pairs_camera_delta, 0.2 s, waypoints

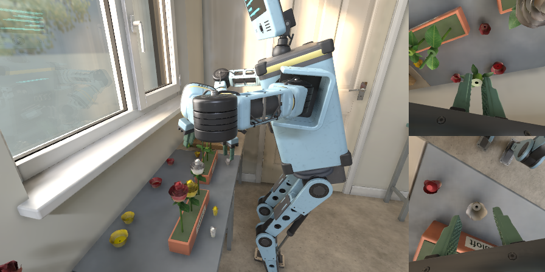R 131 106 1116, 3 92 39, 46 34 -82, 50. L -67 27 861, -22 78 59, -72 28 -64, 17. Base. Camera 590, -3 -92 -39

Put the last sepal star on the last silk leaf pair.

R: position x=+0 y=+0 z=+0 | L: position x=+23 y=-33 z=+31 rotation rx=+0.3 ry=-3.6 rz=-1.8 grip=-3 | base forward=+0 left=+0 turn_left=+0.0
